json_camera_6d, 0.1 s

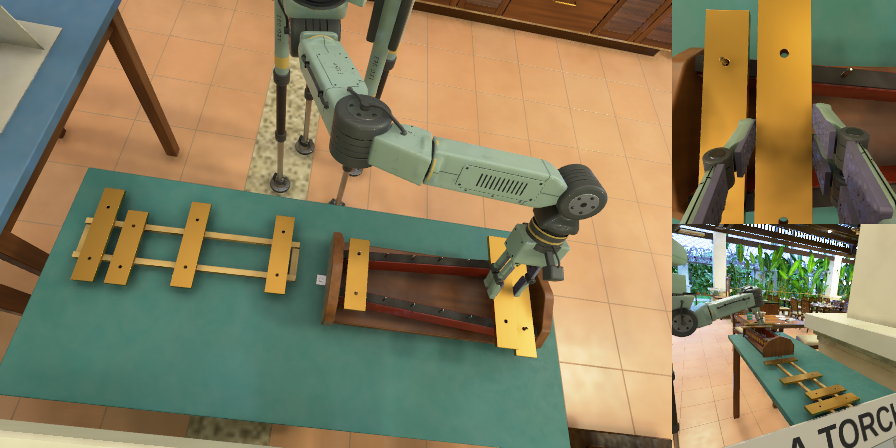R 347 128 757, -16 73 66, -99 -14 -8, 44. Base. Camera 1592, 13 -40 -91
{"arm": {"position": [0.347, 0.128, 0.757], "rotation": [-0.031, 0.667, -0.745, -0.987, -0.137, -0.081], "gripper": 0.044}, "base": [0.000, 0.000, 0.000]}

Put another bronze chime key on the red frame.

{"arm": {"position": [0.347, 0.127, 0.759], "rotation": [-0.036, 0.660, -0.750, -0.986, -0.146, -0.081], "gripper": 0.033}, "base": [0.000, 0.000, 0.000]}
